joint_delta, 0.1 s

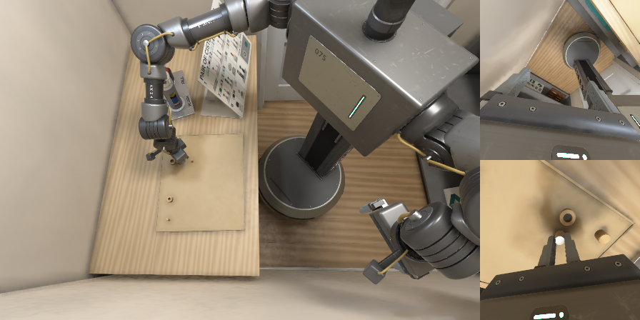R joints 83 30 -122 82 -54 -2 139, 538 -292 39, 0 0 -100, 8 -100 0, 18. L joints -11 138 39 140 -59 48 161, 304 317 471, -11 0 -99, -23 -97 3, 110. Torso joints 817. Base. Camera 530 178 1045, -17 -29 -94, -79 62 -5

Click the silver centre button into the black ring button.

R517509501522489501510491 L500499500502501499501500 B500500500
